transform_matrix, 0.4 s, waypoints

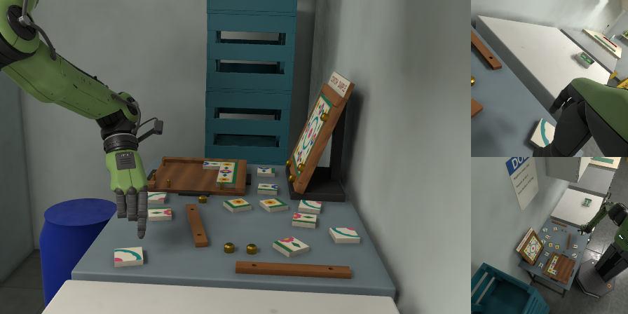R 94 -423 907, 4 -3 -100, -52 -86 1, 41, tips 15 8 124, 15 85 125, 7 43 74, -10 40 66. Base. Camera -435 -1102 1283, 74 62 -27, 65 -76 3
matrix: 0.854 -0.519 0.037 0.094 -0.518 -0.855 -0.030 -0.423 0.047 0.006 -0.999 0.907; gripper: 0.041; thumb: 0.015 0.008 0.124; index: 0.015 0.085 0.125; middle: 0.007 0.043 0.074; ring: -0.010 0.040 0.066
base: 0.000 0.000 0.000

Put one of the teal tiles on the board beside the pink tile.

matrix: 0.845 -0.534 0.027 0.072 -0.533 -0.845 -0.032 -0.424 0.040 0.012 -0.999 0.899; gripper: 0.042; index: 0.015 0.087 0.125; middle: 0.007 0.044 0.073
base: 0.000 0.000 -0.001
